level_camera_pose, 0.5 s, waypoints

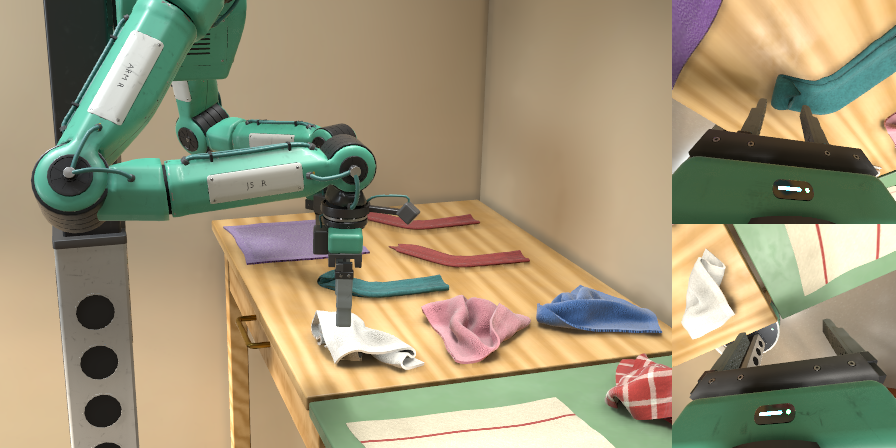R 10 537 1339, -2 100 0, 1 0 -100, 110. L -3 626 1857, 1 100 -1, 77 -1 -63, 50. Base. Camera 846, 0 30 95, 100 0 0
R503634585498600500501500400110 L499657714501600499577499437050 B500500500

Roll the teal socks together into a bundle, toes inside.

R502634585 L496663716514598488576481438037
